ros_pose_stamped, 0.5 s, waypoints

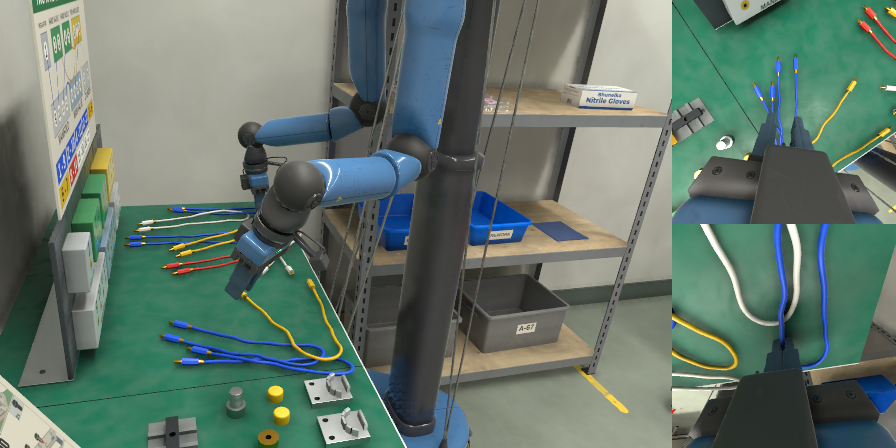R 279 -304 14, -14 0 -99, 0 -100 0, 5. L 422 335 145, 34 -30 -89, -67 -74 0, 24. Base. Camera 528 1146 613, -29 -87 -39, -96 28 7
right_pose: {position: {x: 0.2792, y: -0.3042, z: 0.0140}, orientation: {x: 0.998, y: -0.001, z: -0.068, w: 0.001}}
right_gripper: {position: 0.0051}
left_pose: {position: {x: 0.4217, y: 0.3348, z: 0.1455}, orientation: {x: 0.907, y: -0.349, z: 0.219, w: 0.083}}
left_gripper: {position: 0.0240}
base: {forward: 0.0000, left: 0.0000, turn_left: 0.000}

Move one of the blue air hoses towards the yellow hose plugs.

right_pose: {position: {x: 0.3046, y: -0.3054, z: 0.2001}, orientation: {x: 0.999, y: 0.000, z: 0.034, w: 0.036}}
right_gripper: {position: 0.0000}
left_pose: {position: {x: 0.4217, y: 0.3347, z: 0.1455}, orientation: {x: 0.907, y: -0.349, z: 0.219, w: 0.083}}
base: {forward: 0.0001, left: 0.0000, turn_left: 0.000}
